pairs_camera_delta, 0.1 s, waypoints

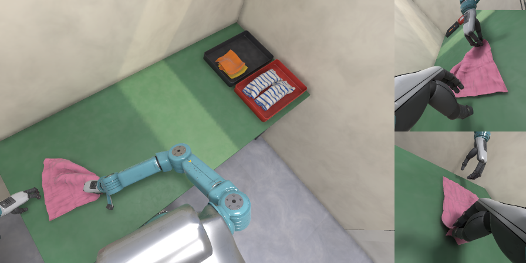R -455 272 1027, -13 39 91, -98 -16 -7, 0, tips 14 37 125, 21 50 126, 4 50 126. L -698 300 939, -11 36 93, -56 75 -36, 46, tips 15 -17 125, 21 -77 126, 4 -77 126. Base. Camera 1939, 13 -39 -91

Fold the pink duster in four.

R: position x=-1 y=+0 z=+0 rotation rx=+0.4 ry=-0.3 rz=-0.7 grip=+1 thumb thumb_x=+2 thumb_y=+18 thumb_z=-6 index index_x=-1 index_y=-12 index_z=-5 middle middle_x=+0 middle_y=-6 middle_z=-3 | L: position x=+38 y=+24 z=+13 grip=+5 thumb thumb_x=+0 thumb_y=+3 thumb_z=+0 index index_x=+0 index_y=-2 index_z=+0 middle middle_x=+0 middle_y=-2 middle_z=+0 | base forward=+0 left=+0 turn_left=+0.0
